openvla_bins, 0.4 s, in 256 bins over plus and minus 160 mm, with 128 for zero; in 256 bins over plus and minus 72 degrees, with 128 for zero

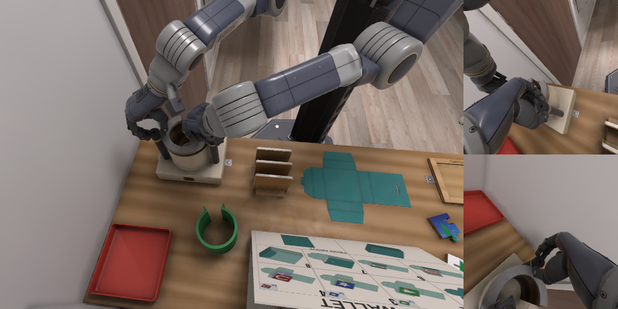R -193 -55 581, 2 50 87, -98 18 -7, 22, tips 16 28 124, 24 65 125, 6 66 125, -10 40 66, -21 39 59. L -47 -43 570, 2 50 87, 66 64 -39, 21, tips 14 -30 124, 22 -67 125, 4 -66 125, -13 -65 122, -28 -67 109. Base. Camera 640, -2 -50 -86

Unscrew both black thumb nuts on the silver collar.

128 128 128 127 92 66 13 129 139 124 127 122 126 128 123 126 128 128 127 128 128 126 127 127 128 126 90 62 11 128 124 127 128 131 127 128 130 127 128 129 128 128 129 128 128 128 128
